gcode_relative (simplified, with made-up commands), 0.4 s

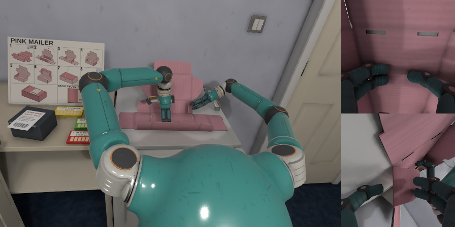R 618 -92 35, -21 88 -42, -83 6 55, 50, tips 0 -34 131, 12 33 132, -12 34 132. L 541 39 2, -4 -13 -99, 100 -7 -4, 30, tips 0 24 128, 12 -24 129, -12 -23 131. Base. Camera -311 214 627, 81 -18 -55, -15 -98 11

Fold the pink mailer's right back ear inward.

T1 G91 G1 X0.4 Y3.4 Z0.6 A-0.1 B-0.9 C0.0 S44.2
T1 M100 (thumb) 0.0 4.6 -2.5
T1 M100 (index) 0.0 -4.1 -1.4
T1 M100 (middle) 0.0 -0.9 0.2
T2 G91 G1 X0.0 Y0.0 Z0.0 A0.0 B0.0 C0.0 S31.9
